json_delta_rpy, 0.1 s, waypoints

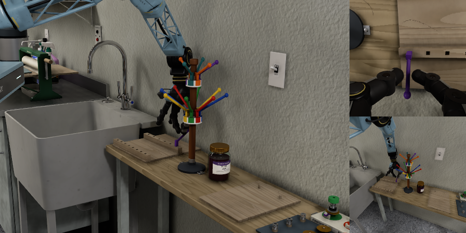R 736 348 99, 2 -13 -99, -46 88 -13, 12, tips 0 -19 176, 30 124 157, 0 17 178, -30 124 157. Camera 579 -1423 612, 7 96 -25, 100 -7 1

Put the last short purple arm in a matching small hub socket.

{"arm": {"position": {"x": 0.5, "y": -1.0, "z": -16.4}, "thumb": {"thumb_x": 0.0, "thumb_y": 0.1, "thumb_z": 0.1}, "index": {"index_x": 0.0, "index_y": -0.8, "index_z": 0.0}, "middle": {"middle_x": 0.0, "middle_y": -1.4, "middle_z": -1.0}, "ring": {"ring_x": 0.0, "ring_y": 0.0, "ring_z": -0.1}}}
